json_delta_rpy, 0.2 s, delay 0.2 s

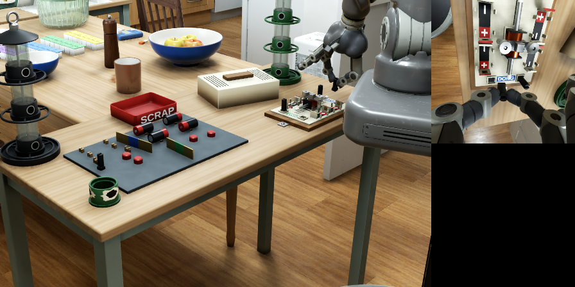R 272 -351 859, 19 -29 -94, 90 -34 29, 7, tips 0 -16 175, 30 102 174, 0 14 178, -30 98 175. Base. Camera -20 1280 1403, 34 -84 -42, -93 -37 1

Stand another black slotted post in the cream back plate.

{"arm": {"position": {"x": -1.5, "y": -1.6, "z": -6.1}, "grip": 0.00}}
